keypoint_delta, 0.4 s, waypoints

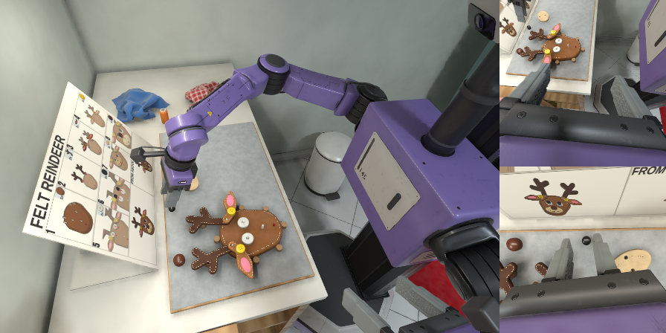R -176 584 390, -31 94 -14, -40 0 92, 33. L 219 422 117, -31 55 77, 95 18 25, 94. Base. Camera 661, 4 76 65, 100 -6 0

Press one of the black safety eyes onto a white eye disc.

R494528502499498498497498497 L500500500 B500500500
